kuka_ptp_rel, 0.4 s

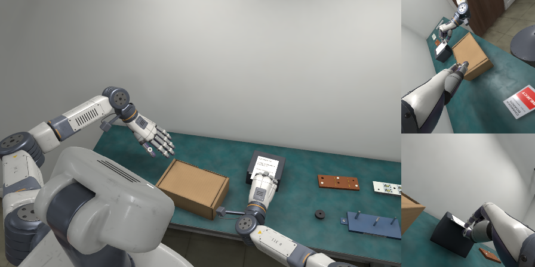R joints 55 29 -98 89 -46 -66 117, 659 -71 79, 81 8 -57, 57 6 82, 0, tips 15 39 125, 16 57 126, 7 44 74, -10 40 66, -21 39 59. L joints 64 58 -64 81 99 -77 -67, 565 344 136, 4 18 -98, -12 98 17, 30, tips 55 -103 75, 27 -144 96, 4 -154 102, -18 -145 98, -40 -123 85. Torso joints 718. Camera -83 -240 1028, 63 34 -70, 45 -89 -3

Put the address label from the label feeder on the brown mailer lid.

R: PTP_REL {A1 0.01, A2 0.02, A3 0.00, A4 0.06, A5 0.00, A6 -0.03, A7 -0.03}
R: GRIP(0.5)
R: SET_thumb({thumb_x 1.5, thumb_y 9.5, thumb_z -4.9})
R: SET_index({index_x 2.6, index_y -14.9, index_z -5.7})
R: SET_middle({middle_x 0.0, middle_y 0.0, middle_z -3.1})
R: SET_ring({ring_x 0.0, ring_y 0.0, ring_z -3.1})
R: SET_little({little_x 0.7, little_y 0.2, little_z -3.8})
L: PTP_REL {A1 0.00, A2 0.04, A3 0.01, A4 0.07, A5 0.01, A6 0.01, A7 0.02}
L: GRIP(30.4)
